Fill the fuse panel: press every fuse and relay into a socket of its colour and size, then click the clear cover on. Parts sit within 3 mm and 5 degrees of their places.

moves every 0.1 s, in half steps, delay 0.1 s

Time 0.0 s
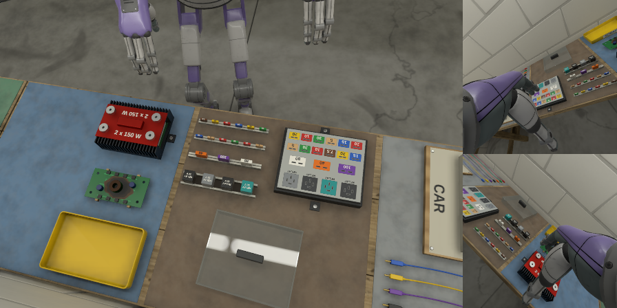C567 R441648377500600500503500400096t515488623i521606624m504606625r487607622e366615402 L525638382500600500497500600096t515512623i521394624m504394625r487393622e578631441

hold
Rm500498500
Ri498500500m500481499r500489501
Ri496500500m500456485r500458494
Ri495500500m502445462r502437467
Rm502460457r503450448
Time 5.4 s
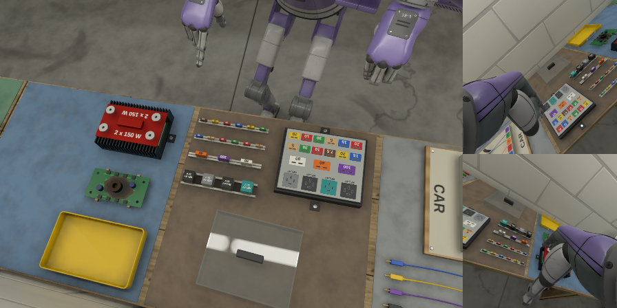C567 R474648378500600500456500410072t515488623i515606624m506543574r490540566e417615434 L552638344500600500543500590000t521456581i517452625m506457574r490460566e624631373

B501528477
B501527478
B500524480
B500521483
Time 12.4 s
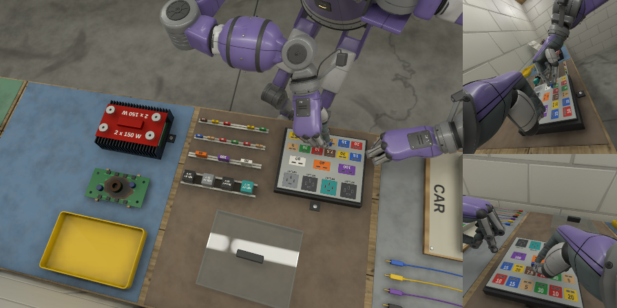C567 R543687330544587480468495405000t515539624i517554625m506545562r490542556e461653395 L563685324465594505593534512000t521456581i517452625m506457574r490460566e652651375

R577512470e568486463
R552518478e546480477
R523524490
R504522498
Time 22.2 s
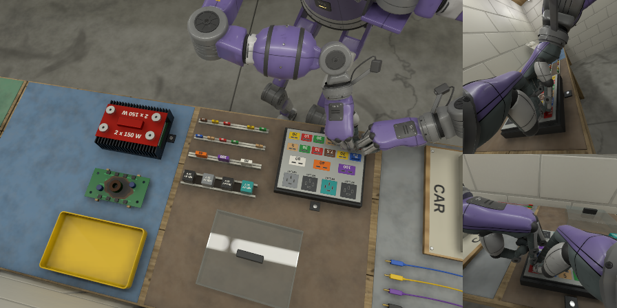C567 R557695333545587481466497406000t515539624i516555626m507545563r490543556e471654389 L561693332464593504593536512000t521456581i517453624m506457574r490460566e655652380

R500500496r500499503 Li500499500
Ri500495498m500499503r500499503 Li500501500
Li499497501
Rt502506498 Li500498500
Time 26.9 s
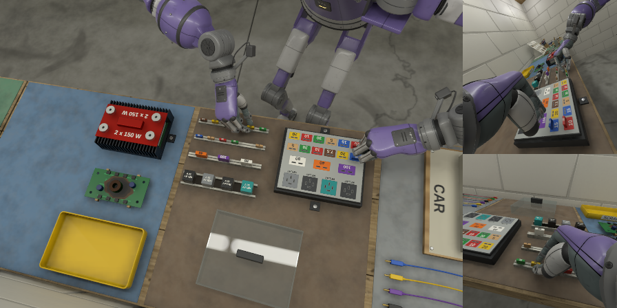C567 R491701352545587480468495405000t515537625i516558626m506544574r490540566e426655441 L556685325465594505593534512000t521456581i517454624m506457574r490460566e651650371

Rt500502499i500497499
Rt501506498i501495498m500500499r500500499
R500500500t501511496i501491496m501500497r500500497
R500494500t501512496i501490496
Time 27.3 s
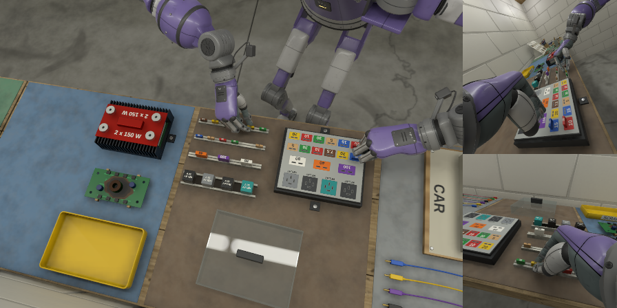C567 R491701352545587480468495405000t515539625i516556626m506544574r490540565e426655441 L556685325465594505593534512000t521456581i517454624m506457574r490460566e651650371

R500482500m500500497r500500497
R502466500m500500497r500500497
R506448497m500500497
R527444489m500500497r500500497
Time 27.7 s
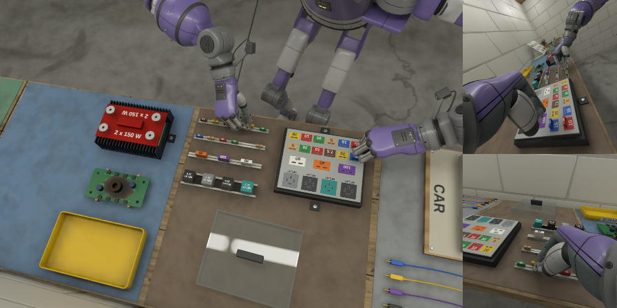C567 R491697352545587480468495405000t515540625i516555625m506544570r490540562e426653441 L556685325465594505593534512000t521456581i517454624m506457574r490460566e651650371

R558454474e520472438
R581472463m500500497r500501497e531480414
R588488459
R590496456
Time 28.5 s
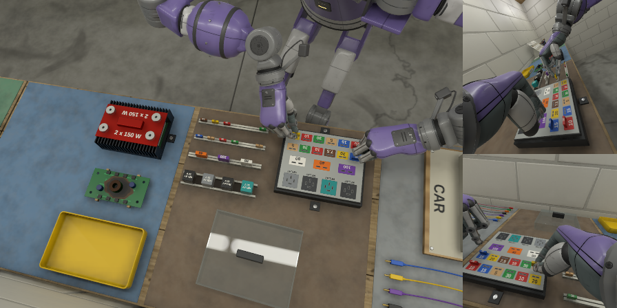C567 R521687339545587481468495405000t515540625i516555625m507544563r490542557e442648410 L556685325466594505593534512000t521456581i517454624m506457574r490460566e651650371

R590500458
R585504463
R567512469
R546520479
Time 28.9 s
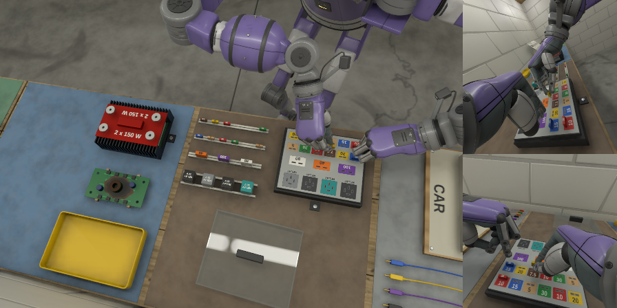C567 R541687330545587481468495405000t515540624i516555625m507545563r490543556e459648395 L556685325465594505593534512000t521456581i517454624m506457574r490460566e651650371

R519524492
R504520498
R500510500
hold
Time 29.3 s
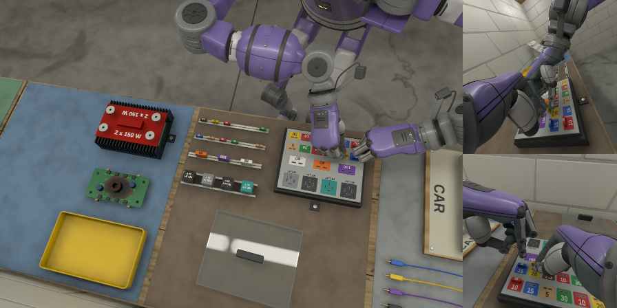C567 R547692327545587480468495405000t515540624i516555625m507545563r490543556e465651392 L556685325465594505593534512000t521456581i517454624m506457574r490460566e651650371

hold
hold
R498502500504496498500 L488508503
R500502500506494497500 L477516506
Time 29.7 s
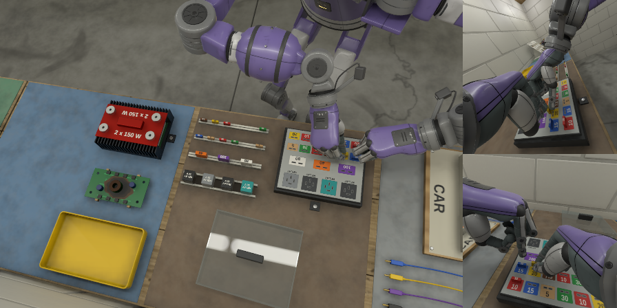C567 R547692327545587481468496405000t515540624i516555625m507545563r490543556e465651392 L556685325465594505593534512000t521456581i517454624m506457574r490460566e651650371

R500502500504496498500 L477520506
R500502500 L482518504
R498504500 L490516503
R498506500 L496516500
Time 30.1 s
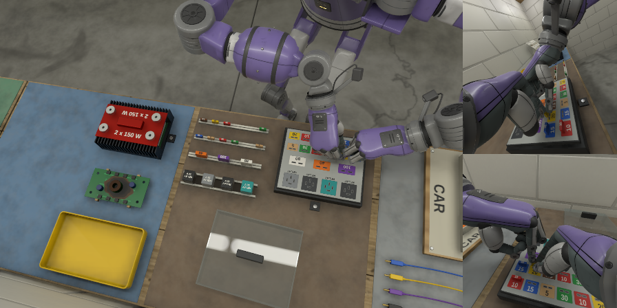C567 R547693327547587484471498404000t515540624i516555625m507545563r490543556e464651392 L551690326465594505593534512000t521456581i517454624m506457574r490460566e649650369

R500506500 L500516500
R500506500 L500516500
R500506498 L500520502i500498501
R500506498 L500524502
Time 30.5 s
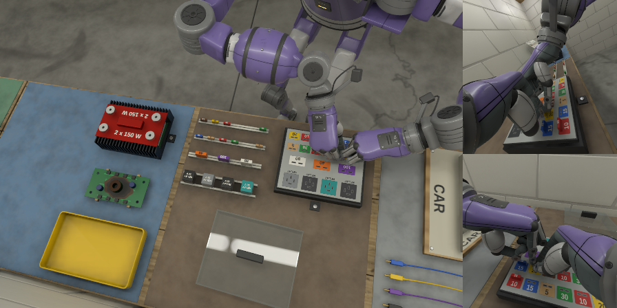C567 R547694327547587484471498404000t515540625i516555625m507545563r490543556e464652393 L551692326465593504593535512000t521456581i517454624m506457574r490460566e649650369

R500506498 L500532502i500497501
R500508498 L500538502i499497501
L500536502
hold
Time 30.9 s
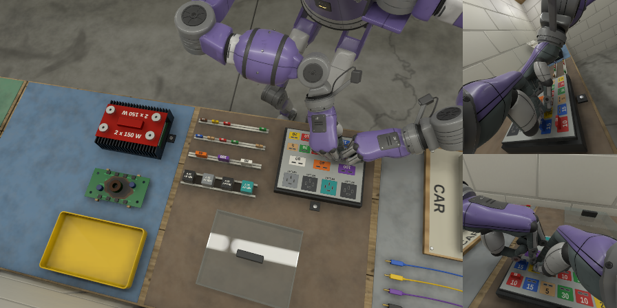C567 R547695328547587484471498404000t515540624i516556625m507545563r490543556e464653393 L551693326464593504593535512000t521456581i517454624m506457574r490460566e649650369

Rt501507498i501493498 Li499496501
Rt501505499i501495499m500499502r500500501
Rm500499503r500499503
Ri501494498m500499504 Li499497501
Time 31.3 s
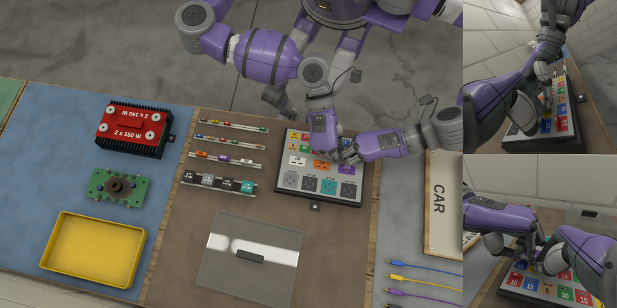C567 R547695328547587484471498404000t515540625i516556626m507545564r490543557e464653393 L551693326464593504593535512000t521456581i517454624m506457574r490460566e649650369

R500502496r500499503
R499502494
Li499495502
Rt501507498i501494498
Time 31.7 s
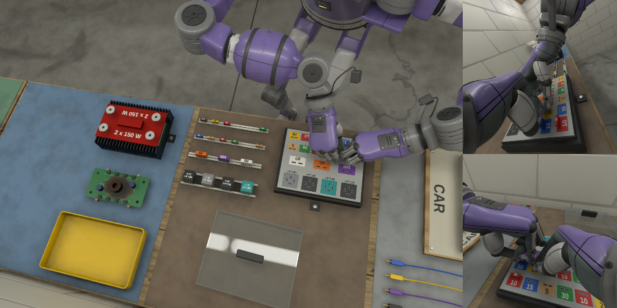C567 R547695327547587484471498404000t515540625i516556626m507544567r490542560e464653393 L551693326464593504593536512000t521456581i517454624m506457574r490460566e649650369

Rt501508497i501493498r500500499
Rt501509497i501492498m500500499
Rt501505499i501496499 L498520500i499496501
Rt500500501i500501500m500500501r500500501 L498504500i499497501
R500500496t500499500m500500501 L502488500
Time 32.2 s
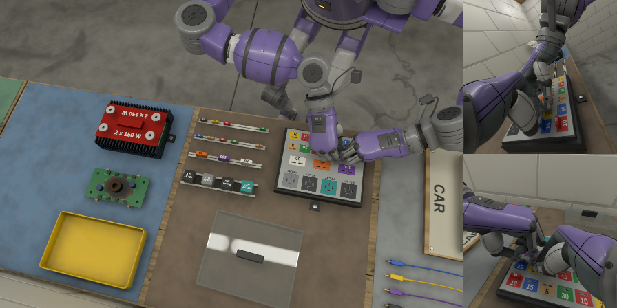C567 R547695327547587484471498404000t515539625i516555626m507544566r490542559e464653393 L551693326464593504593535512000t521456581i517452624m506457574r490460566e649650369

R500498498t500499500i499502500 L506474499i499497501
R492490501t500499499i499503500 L508472497i500499500
R478478504t500498499i499504500 L506484497i500502499
R451478511t500493499i499506500m500500502r500499502 L504492498
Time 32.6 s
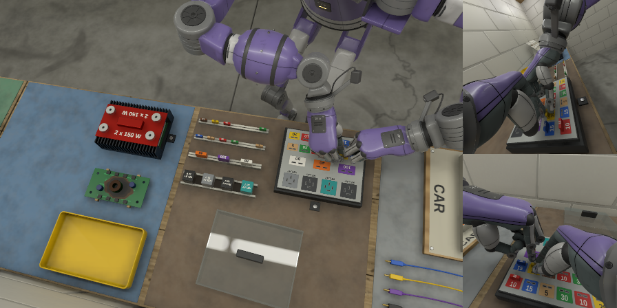C567 R546693327547587484471498404000t515537625i516558626m507544567r490542560e462651393 L553688326465594505593534512000t521456581i517451625m506457574r490460566e650650370

R419486519t501494500i500503500m500499504r500499504 L504494500
R398496523t501497500i500502500m500499505r500499504 L504492500i500498501
R390500526500500500500r500500503 L504490502i500498501
R390502526498500500500m500500502r500500502 L506492501
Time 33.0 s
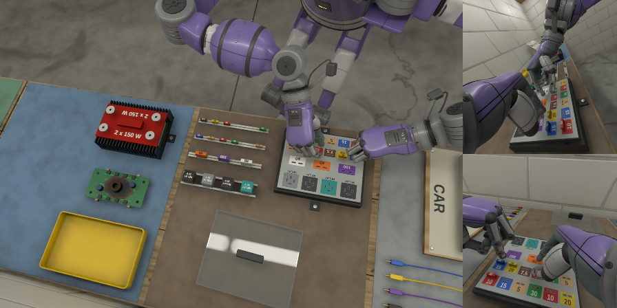C567 R531691330547587484470498405006t515531625i516562626m507543571r490541564e451650401 L553687326465594505593534512000t521456581i517454624m506457574r490460566e650650370

R390502526498502502500m499500502e432492580 L509492505
R390502526e442488581 L507494509e507508507
R392500525r500500501e447492584 L507496511
R392504525498502500500e454496583 L507500511
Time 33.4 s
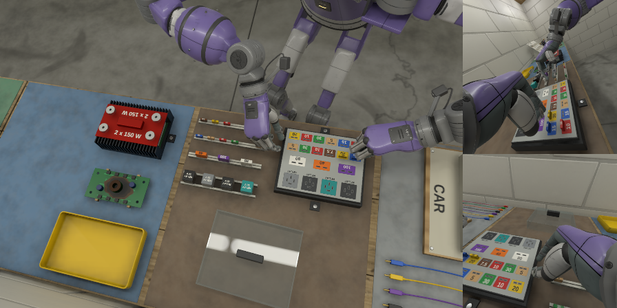C567 R504691336546587482469496405006t515531625i516562626m506543574r490541565e433649423 L555685327465594505593534512000t521456581i518452625m506457574r490460566e651651373

R390502526 L507500513
R390500526498502502500 L505500512
R388500524 L505500512
R392504523 L505502510502500500500
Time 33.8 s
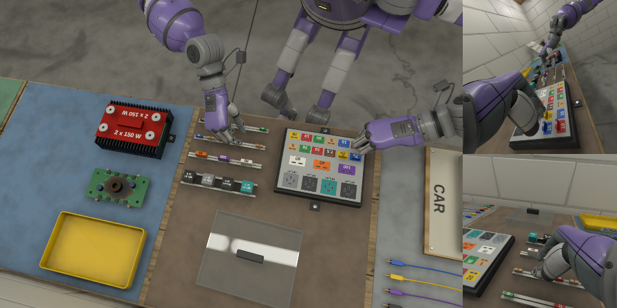C567 R483691341545587480468495405006t515531625i516562626m506543574r490541566e427648437 L556685330465594505593534512000t521456581i518452625m506457574r490460566e652652375

R390506524 L505502510
R408520522 L503502508
R439538514e497506526 L503500508
R467546508 L503500506
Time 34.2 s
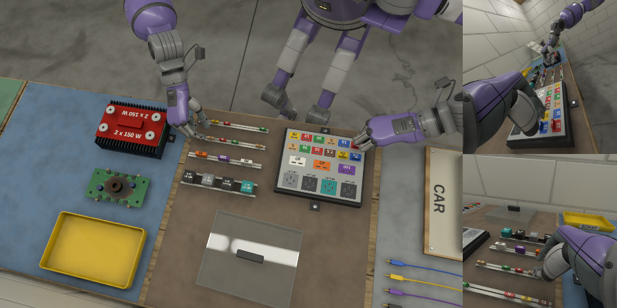C567 R459694347545587480468494405006t515531625i516562626m506543574r490541566e423649452 L557685332465594505593534512000t521456581i518452625m506457574r490460566e653652377

R488536501 L502502504
R498526500 L502502504
hold
hold
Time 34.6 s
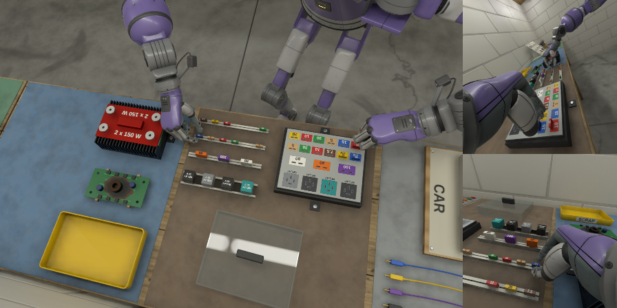C567 R456701347545587480468494405006t515531625i516562626m506543574r490541566e423651452 L558685333465594505593534512000t521456581i518452625m506457574r490460566e654652378

hold
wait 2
R500500502
hold
R500500502
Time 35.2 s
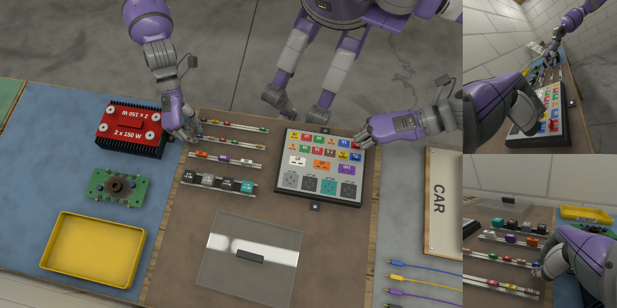C567 R456701347545587480468494405006t515531625i516562626m506543574r490541566e423651452 L558685333465594505593534512000t521456581i518452625m506457574r490460566e654652378

hold
hold
R498498500
R496498500
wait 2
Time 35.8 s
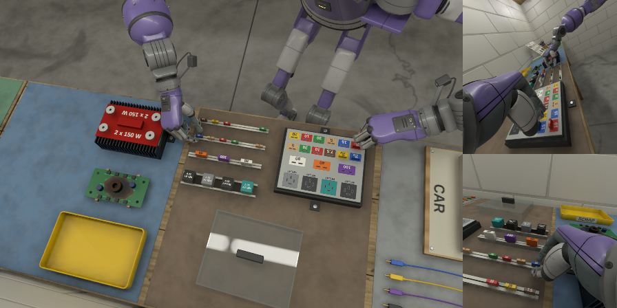C567 R456701347545587480468494405006t515531625i516562626m506543574r490541566e423651453 L558685333465594505593534512000t521456581i518452625m506457574r490460566e654652378

hold
Rt499506500i500494500
hold
Rt500506500i501494500
Rt500506500i501494500
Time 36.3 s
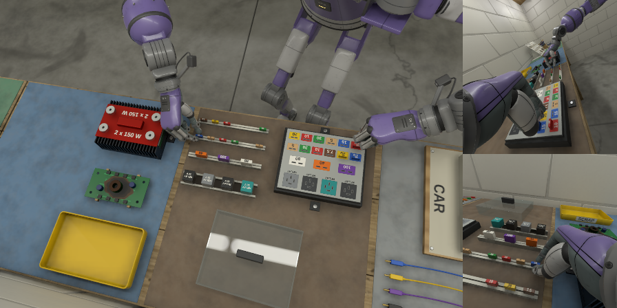C567 R456701347545587480468494405000t515536625i516557626m506543574r490541566e423651453 L558685333465594505593534512000t521456581i518452625m506457574r490460566e654652378

Rt500506500i501494500
Rt500503498i500496498
Rt501507497i501492497m501500498r500500498
Rt502511495i502489495m501500497r500500497
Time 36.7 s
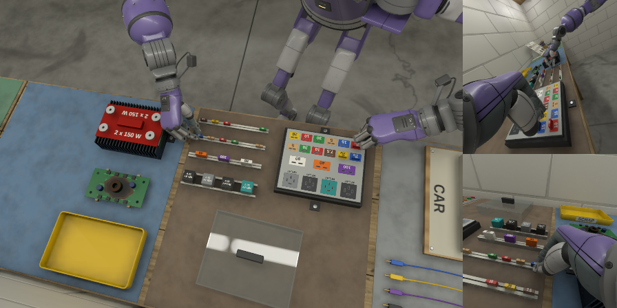C567 R456701347545587480468494405000t515538625i516555626m506543574r490541566e423651453 L558685333465594505593534512000t521456581i518452625m506457574r490460566e654652378

R500494500i502490496m500500497r500500497
R500480502i502490496m500500497r500500497
R506460499m500500497r500500497
R514440499t501510497m500500497r500500497
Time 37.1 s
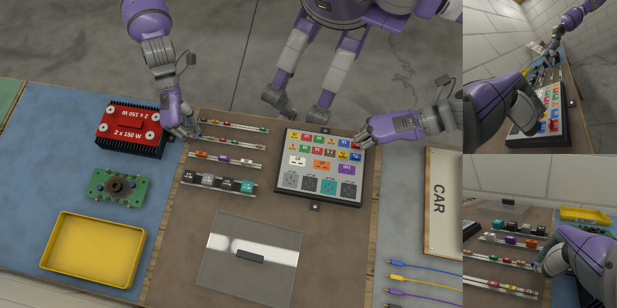C567 R456698348545587480468495405000t515539624i517554625m506543570r490541562e423650453 L558685333465594505593534512000t521456581i518452625m506457574r490460566e654652378

R540440494
R573460488m500500497r500501497
R601480485
R607492485m500500497r500501497e514490438
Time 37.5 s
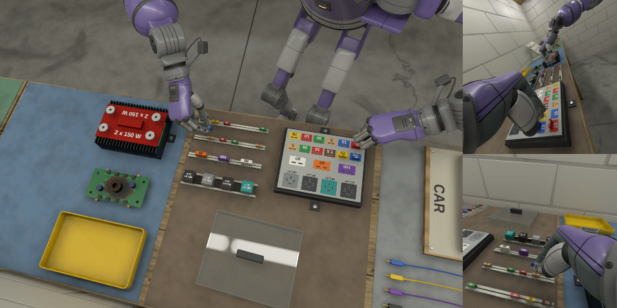C567 R470687346544587480468495405000t515539624i517554625m506543566r490541558e424646447 L558685333465594505593534512000t521456581i518452625m506457574r490460566e654652378

R611498484e517494432
R609500484m500501498r500501498e524500423
R611502484e528504421
R609500484e537504416
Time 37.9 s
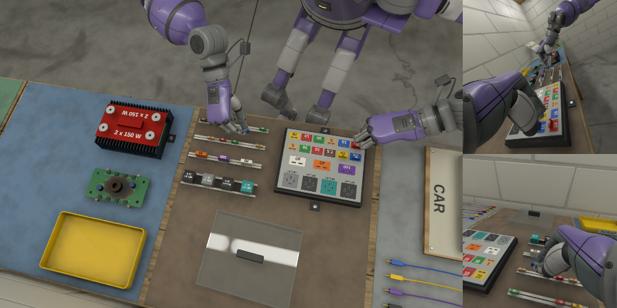C567 R494687342544587480468495405000t515539624i517554625m506544564r490543556e429646431 L558686333466594505593534512000t521456581i518452625m506457574r490460566e654652378

R611500484e545504413
R609500484e551504414
R611500484e559504413
R609500484e568502416
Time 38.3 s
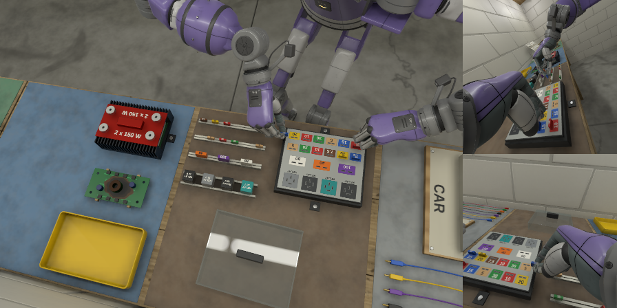C567 R518687339545587480468495405000t515539624i517554625m506544564r490543555e440646413 L558686333466594505593534512000t521456581i518452625m506457574r490460566e654652378

R609500484e576500420
R607500485
R601504487
R587510489
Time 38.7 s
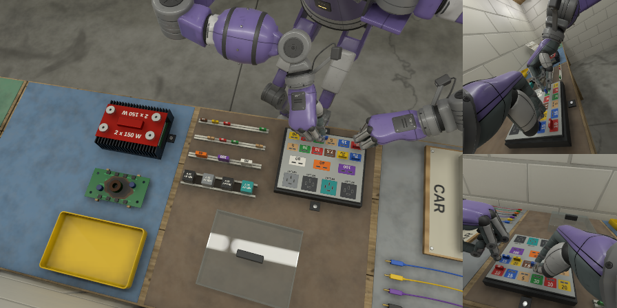C567 R541687336544587480468495405000t515539624i517554625m506544564r490543555e457647397 L558685333465594505593534512000t521456581i518452625m506457574r490460566e654652378

R561518492
R530526497
R508522499
R500512500
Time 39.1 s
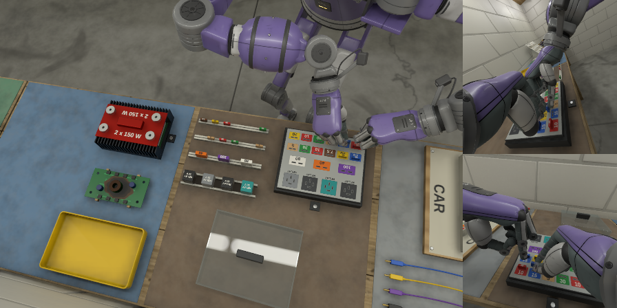C567 R549691335544587480468495405000t515539624i517554625m506544564r490543555e464649393 L558685333465594505593534512000t521456581i518452625m506457574r490460566e654652378

hold
hold
R498502500504502500500 L488508503
R498502500508504497500 L477514506
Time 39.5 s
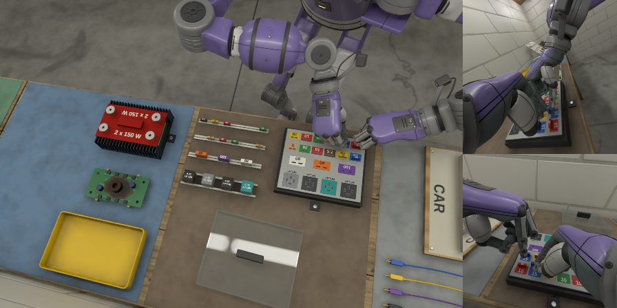C567 R549692335545587480468495405000t515539624i517554625m506544564r490543555e464650393 L558686333465594505593534512000t521456581i518452625m506457574r490460566e654652378

R498504500 L477518506
L484518504
R500504500 L492516501
R500504500 L496514500
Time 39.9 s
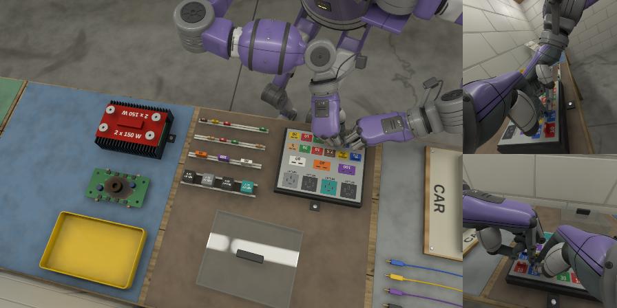C567 R549693335545587482466498406000t515539624i517554625m506544564r490543555e464650392 L553689334465594505593534512000t521456581i518452625m506457574r490460566e652651375

R500506500 L498516500
R500506500 L500518500
Rt502511497m500501499r500501500 L500520502
R500504498502500500500 L500524502
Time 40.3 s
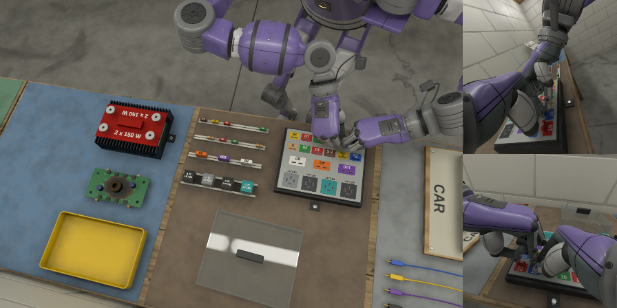C567 R549694335545587482466498406000t515539624i517554625m506545564r490543555e464651393 L553692334465593505593534512000t521456581i518452625m506457574r490460566e652651375

R500506498 L500530502i499500500
R500506498 L500534502
hold
L500528502
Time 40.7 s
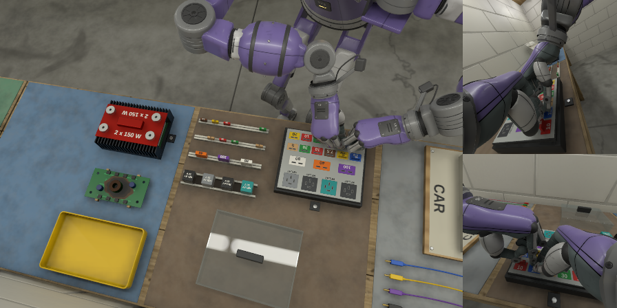C567 R549695335545587483466499406000t515540625i517555626m506545563r490544555e464651392 L553693334464593505593535512000t521456581i517453624m506457574r490460566e652651375

Rt503507498i501492498
Rt502504499i500495499m500499501r500499502
Ri500494498m500499503r500498503 Li500499500
hold
R500502496t502505498m500499503r500499502 Li499498501
hold
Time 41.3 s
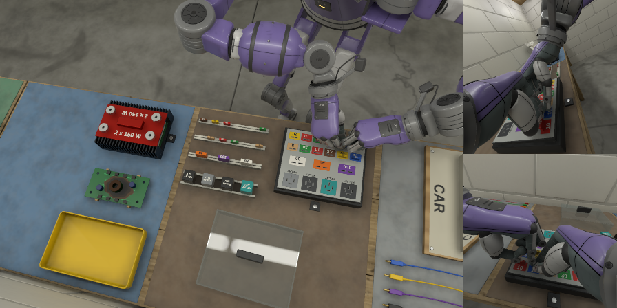C567 R549695335545587483466499406000t515538625i516555626m506544566r490542559e464651392 L553693334464593504593535513000t521456581i517453624m506457574r490460566e652651375

R500502496
Li499497501
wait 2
Rt501503499i500498499 L498512500
R500500496t501500500i500499500 L500496500i499498500
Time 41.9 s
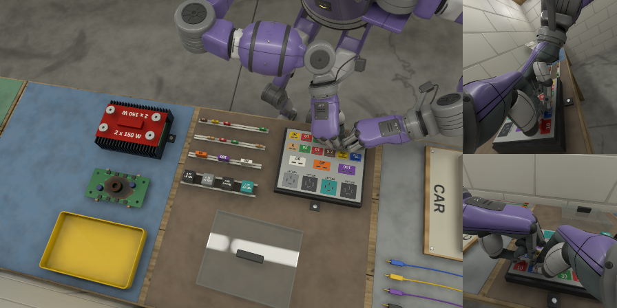C567 R549695335545587483466499406000t515538624i516555626m506544567r490541559e464651392 L553693334464593505593535512000t521456581i517451625m506457574r490460566e652651375

R500498496t500499500i500501500 L502482498
R498494498t500499500i500502500 L508470497
R484482504t500499500i499503500 L508476499i500498501
R467476510t500498499i499504500 L506488499i500498501
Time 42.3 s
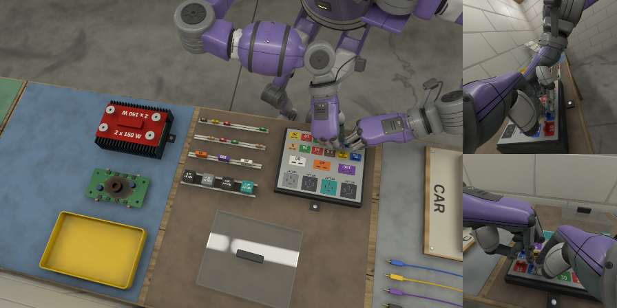C567 R548693335545587483466499406000t515535625i516556626m506544567r490541559e463650393 L554689334465594505593534512000t521456580i517453624m506457574r490460566e653651376

R436482519t500496500i499506500m500500502r500499503 L504492500
R408492526r500499505 L504492498i499500500
R392498529498500500500m500500502r500499505 L502490498i500501500
R393502531498498500500m500500502e416494581 L500490496
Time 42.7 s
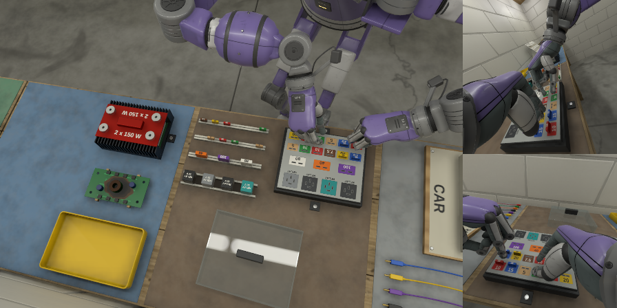C567 R530691340545587482466498406006t515532625i515561625m507544569r490540564e448649404 L555687334465594505593534512000t521456581i517452625m506457574r490460566e653651376

R391504532m500500502r500500502 L497490492
R393502531498498502500m500500502 L493494491
R392502529m500500502 L489496489
R389502532m500500502 L489498487
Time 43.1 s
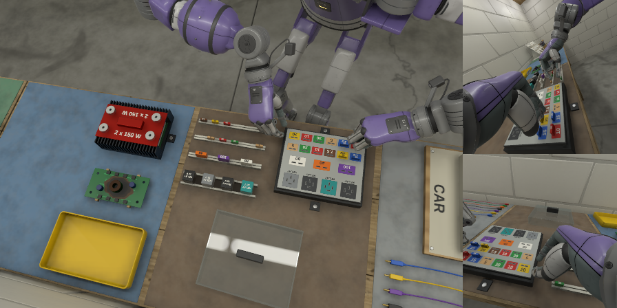C567 R509691345545587481467496406006t515532625i515562626m507544571r490540566e435648419 L554685332465594505593534512000t521456581i517453624m506457574r490460566e652651375

R391500532498500500500m500500502e457492605 L489500487
R392500529m500500502e467490602 L489500489
R391502530498498500500e476492599 L489502491
R392504529e482494596 L489502491
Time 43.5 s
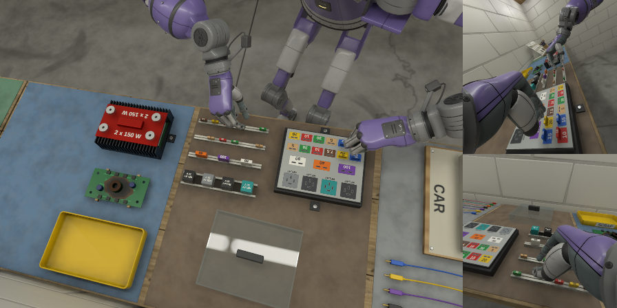C567 R486691352545587480467495406006t515532625i515562626m507543574r490540566e425647442 L552685330465594505593534512000t521456581i517453624m506457574r490460566e650650371

R391504530 L491502491
R398510529 L491502493
R424528522 L493502495
R451544513 L493500495
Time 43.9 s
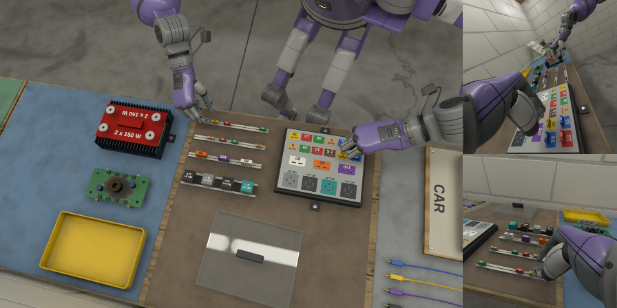C567 R463693358545587480468494405006t515532625i515562626m507544574r490540566e423647460 L549685328465594505593534512000t521456581i517453624m506457574r490460566e649649368

R479542506 L495500494
R494532503 L495500494
R500516500
hold
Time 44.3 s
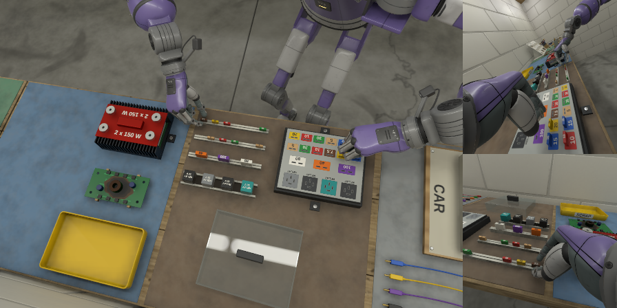C567 R459701359545587480468495405006t515532625i515562626m507544574r490540566e423650463 L548685327465594505593534512000t521456581i517453624m506457574r490460566e648649367

hold
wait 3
R500500502
hold
hold
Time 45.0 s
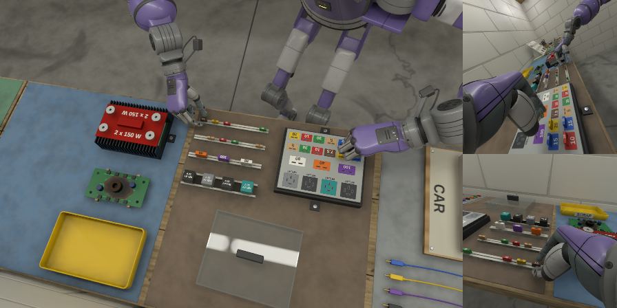C567 R459701359545587480468495405006t515532625i515562626m507544574r490540566e423650464 L548685327465594505593534512000t521456581i517453624m506457574r490460566e648649367

hold
R498500500
hold
R498498500
hold
R498500500
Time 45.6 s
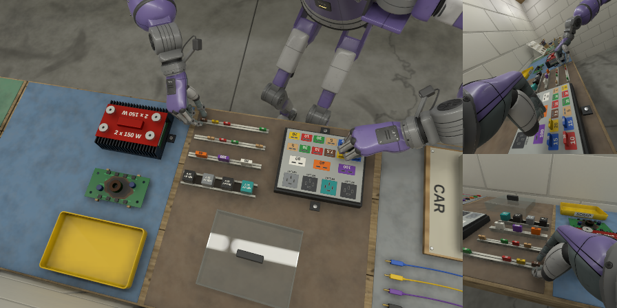C567 R459701360545587480468495405006t515532625i515562626m507544574r490540566e423650464 L548685327465594505593534512000t521456581i517453624m506457574r490460566e648649367

hold
Rt500504500i500497500
Rt501507500i501494500
hold
Rt500506500i501494500
